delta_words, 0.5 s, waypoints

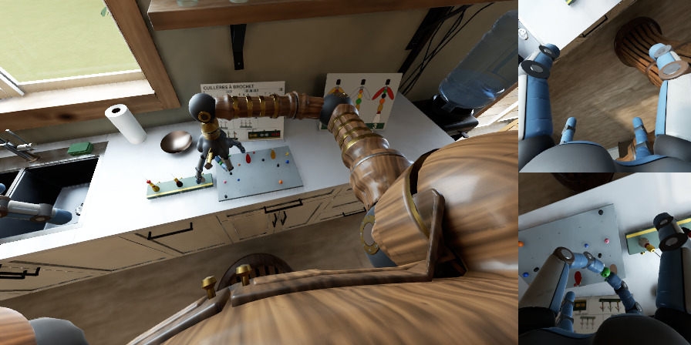R -157 607 431, 1 100 0, -68 1 74, 14, tips 0 -16 162, 116 0 177, 0 17 162, -115 0 177. L -411 265 40, 0 100 0, 90 0 44, 195, tips 0 110 179, 110 0 179, 0 -110 179, -110 0 179. Base. Camera 749, 0 84 54, 100 0 0

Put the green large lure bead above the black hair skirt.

R left 193 up 33 near 29 cw 1 close 14t500503498i500500500m500495497r500500500 L right 0 tipaway 0r500500500 B500500500
